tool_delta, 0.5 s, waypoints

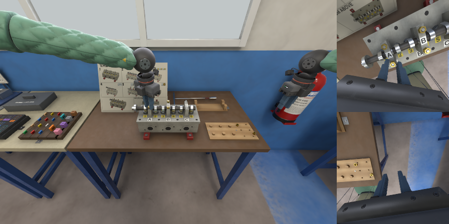R 560 380 506, 0 100 0, 99 0 14, 28. L -92 368 494, 0 100 0, 80 0 -60, 21. Base. Head 0 39. Camera 532, 0 64 77, 100 0 0

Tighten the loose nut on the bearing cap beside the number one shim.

R500500500 L500500500500500374500 B500500500
